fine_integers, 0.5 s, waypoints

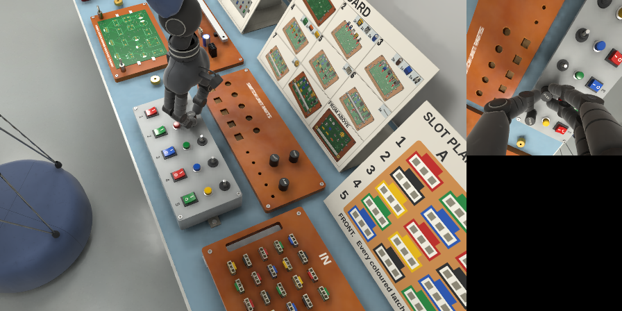R 625 -500 78, 0 0 -100, -94 -35 0, 10, tips 0 -16 176, 15 17 177, -15 15 178. Base. Camera 393 -1055 779, 30 47 -83, 85 -52 1
62452,-50026,7809,-25788,17926,1,975,0,-1623,17623,1517,1679,17748,-1517,1524,17751,0,0,0

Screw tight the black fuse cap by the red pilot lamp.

62408,-50293,7832,-14446,27849,28,0,0,-553,17206,1517,882,17553,-1517,769,17454,1,-5,-4
